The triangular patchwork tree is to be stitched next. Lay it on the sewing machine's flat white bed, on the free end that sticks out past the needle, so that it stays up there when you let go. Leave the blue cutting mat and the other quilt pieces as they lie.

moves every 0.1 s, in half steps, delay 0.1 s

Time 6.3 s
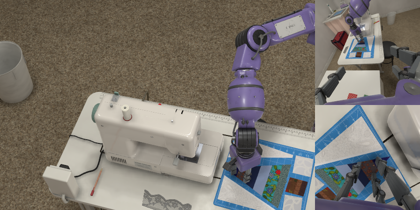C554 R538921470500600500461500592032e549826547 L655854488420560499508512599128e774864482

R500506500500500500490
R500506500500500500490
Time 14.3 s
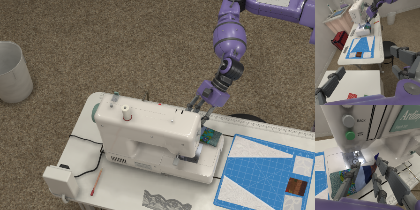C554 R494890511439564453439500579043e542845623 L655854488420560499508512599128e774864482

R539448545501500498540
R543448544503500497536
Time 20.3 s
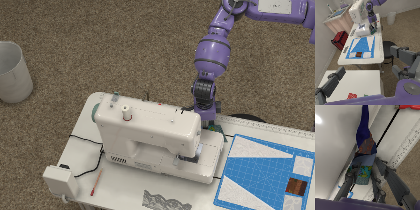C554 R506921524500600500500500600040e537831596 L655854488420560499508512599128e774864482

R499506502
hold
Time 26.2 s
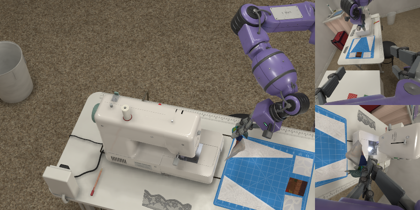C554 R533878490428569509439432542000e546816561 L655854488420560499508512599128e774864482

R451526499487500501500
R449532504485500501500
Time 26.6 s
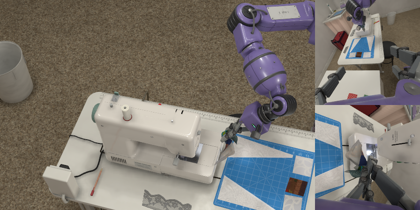C554 R524883490428569503440436548000e543819566 L655854488420560499508512599128e774864482

R458538516487500501500
R461536519489500502500
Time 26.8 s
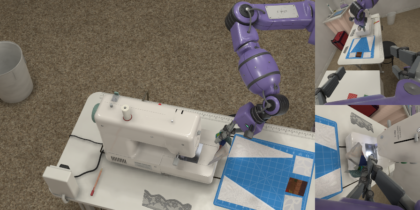C554 R518889492428569499440439552000e542821570 L655854488420560499508512599128e774864482

R466532521491500501500
R469526525491498501500
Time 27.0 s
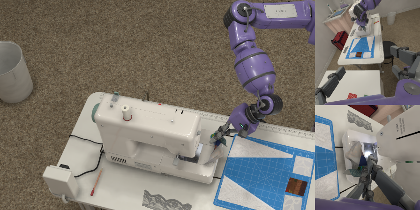C554 R513893494427568496441440555000e541822573 L655854488420560499508512599128e774864482

R473518522
R477514521497500501500
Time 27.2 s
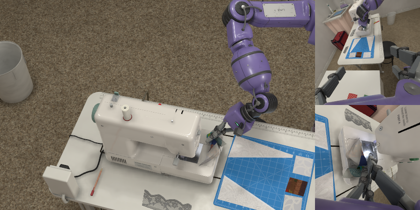C554 R510895497427568493441442556000e540824577 L655854488420560499508512599128e774864482

R481510516
R484506513498500499500
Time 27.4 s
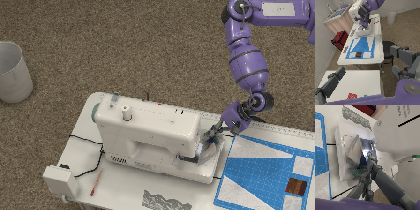C554 R508897499427568493441442556000e539825580 L655854488420560499508512599128e774864482

R491502507
hold
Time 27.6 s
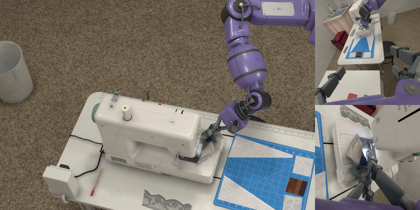C554 R506897500427568493441443557000e539825582 L655854488420560499508512599128e774864482

hold
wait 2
R500498500500500500540
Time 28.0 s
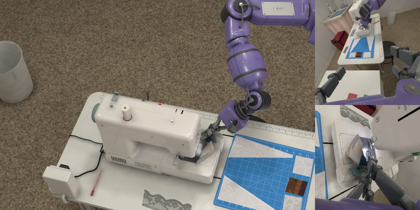C554 R506897500427568493441443557000e539825583 L655854488420560499508512599128e774864482

R500494500500500500540
R500492500500500500540
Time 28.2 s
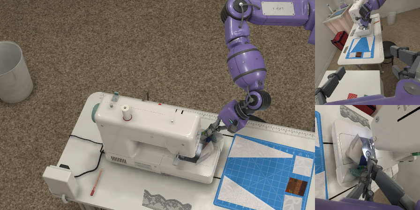C554 R506897500427568493441443557000e539825583 L655854488420560499508512599128e774864482

R501492498500500500540
R503494499500500500536
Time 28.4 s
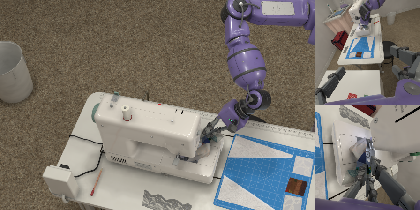C554 R506896500427568493441443557014e539825583 L655854488420560499508512599128e774864482

R504494500
R503496499
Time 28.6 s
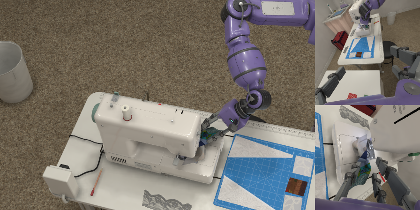C554 R507896500427568493441443557041e539825583 L655854488420560499508512599128e774864482

hold
hold
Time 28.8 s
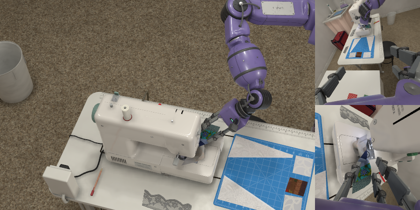C554 R507895500427568493441443557041e539825583 L655854488420560499508512599128e774864482

hold
hold
R513492501
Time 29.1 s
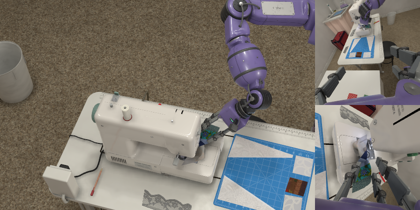C554 R507895500427568493441443557041e539825583 L655854488420560499508512599128e774864482

R524482498
R532476499
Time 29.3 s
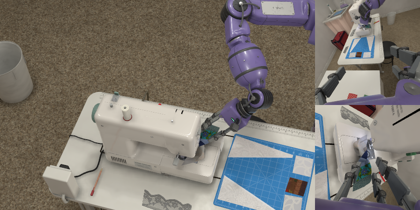C554 R508895500427568493441443557041e539825583 L655854488420560499508512599128e774864482

R537472503498500499500
R545464506493500497500
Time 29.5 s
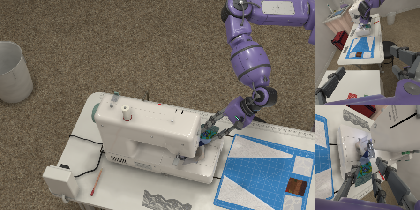C554 R511892500427568492441443557041e539825583 L655854488420560499508512599128e774864482

R551458511487500495533
R555452519483500494500
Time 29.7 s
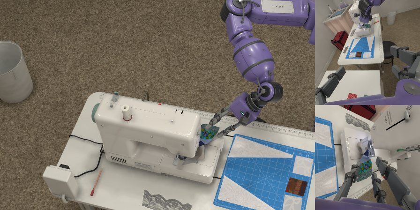C554 R518887501428569489440446559041e539825585 L655854488420560499508512599128e774864482

R556446528479500492540
R554446538478502491540e498516561
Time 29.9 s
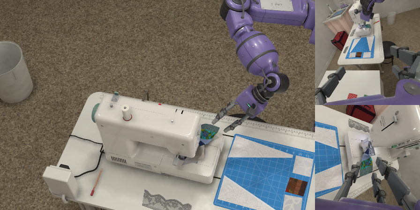C554 R524881503430569484438452562041e538826590 L655854488420560499508512599128e774864482

R548448542478502491540
R536456541481500495540
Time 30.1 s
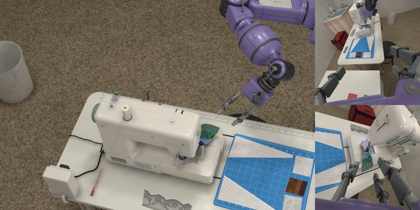C554 R528877506431570480437458566051e538828596 L655854488420560499508512599128e774864482

R525468535485500494540
R517478528489500496539
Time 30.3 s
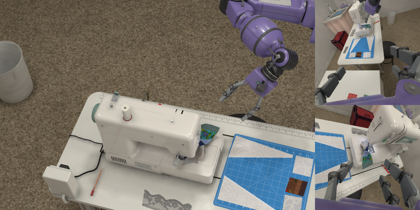C554 R533871512433569473436465569098e538831603 L655854488420560499508512599128e774864483

R512484519491500496500
R507490511
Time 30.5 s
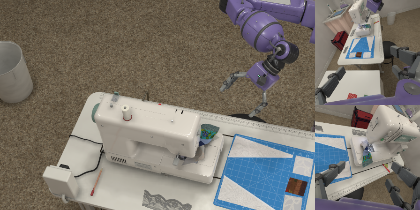C554 R535868515434569470436469570127e538834608 L655854488420560499508512599128e774864483

hold
hold
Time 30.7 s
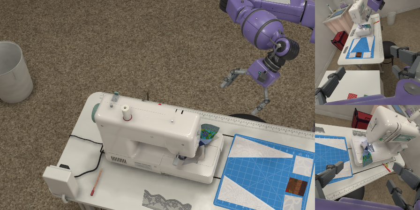C554 R536868516435569469435471571128e539835610 L655854488420560499508512599128e774864483

hold
hold
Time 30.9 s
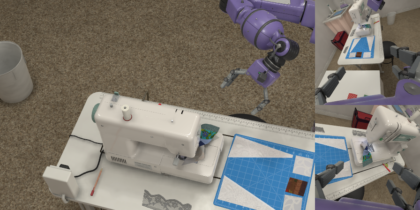C554 R536868516435569469436471571128e539835610 L655854488420560499508512599128e774864483

hold
hold
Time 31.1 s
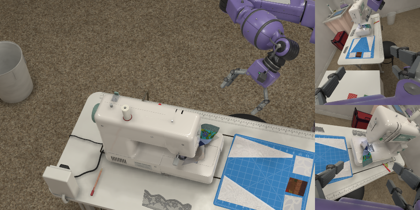C554 R536868516435569469436471571128e539835609 L655854488420560499508512599128e774864483

hold
hold
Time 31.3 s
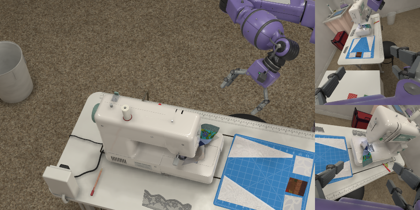C554 R536868516435569470436471571128e539835609 L655854488420560499508512599128e774864483

hold
hold
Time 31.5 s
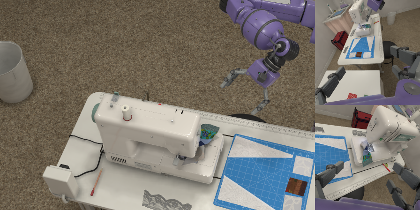C554 R536868516435569470436471571128e539835609 L655854488420560499508512599128e774864483

done
